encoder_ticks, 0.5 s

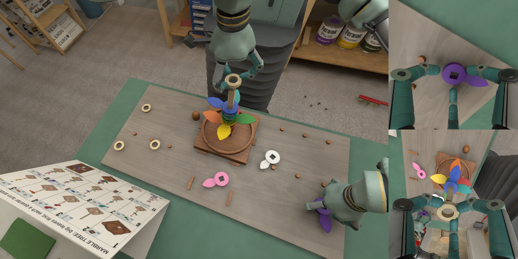R joints 109 13 -85 106 -107 111 73, 397 19 303, 1 5 -100, -97 26 0, 33, tips 0 -29 133, 13 8 128, -24 15 133. L joints 65 48 -69 76 -140 106 50, 552 378 31, 0 1 -100, 53 85 0, 56, tips 0 36 138, 31 -18 138, -31 -18 138. Torso joints 407. Base. Camera 734 94 684, -40 -25 -88, -37 92 -10
3288,2201,1085,3259,834,3310,2883,33,0,-29,133,13,8,128,-24,15,133,2789,2595,1259,2917,451,3257,2613,56,0,36,138,31,-18,138,-31,-18,138,407,0,0,2048

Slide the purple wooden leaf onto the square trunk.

3200,2248,1075,3401,704,3203,3023,18,0,-21,128,12,7,128,-16,3,127,2768,2588,1263,2904,451,3232,2619,45,0,31,133,25,-15,133,-25,-15,133,407,0,0,2048
